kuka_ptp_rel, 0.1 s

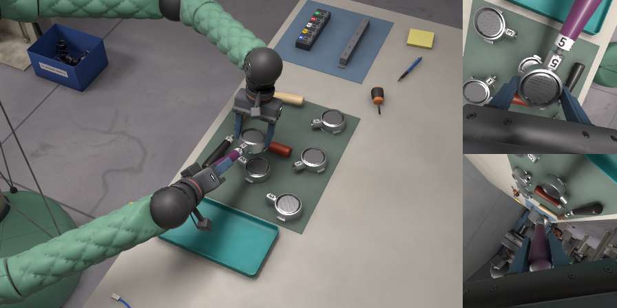R joints 73 19 -72 79 -58 44 -103, 889 203 162, -1 94 -33, -65 -26 -71, 29. L joints 72 47 -59 85 86 -98 136, 887 348 124, 0 -22 -98, -98 -19 5, 69. Torso joints 622. Camera 1434 -529 1291, -37 53 -77, 84 54 -3

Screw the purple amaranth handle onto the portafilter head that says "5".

R: PTP_REL {A1 1.44, A2 0.42, A3 -2.25, A4 0.26, A5 2.06, A6 -1.50, A7 12.46}
R: GRIP(18.2)
L: GRIP(59.0)
